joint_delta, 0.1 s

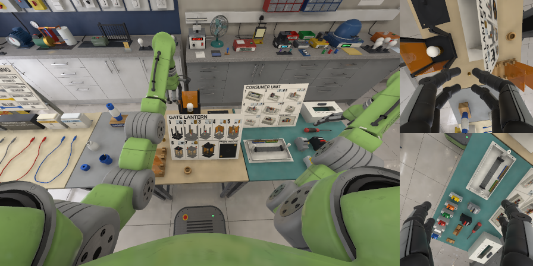R joints 52 25 81 8 63 -151 -20, 396 -606 319, 1 0 -100, 86 51 1, 126, tips 18 -74 147, 18 74 147, -18 74 147, -18 -74 147. L joints -10 41 51 25 71 -160 66, 635 101 323, 0 0 -100, -97 25 0, 20, tips 18 18 146, 18 -18 146, -18 -18 146, -18 18 147. Torso joints 846. Base. Head -2 56. Camera 99 -6 801, 56 -2 -83, -4 -100 0

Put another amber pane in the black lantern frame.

R495507489501495503501500t500500500i500500500m500500500r500500500 L501513478506494507493500m500500500r500500500 B454499501
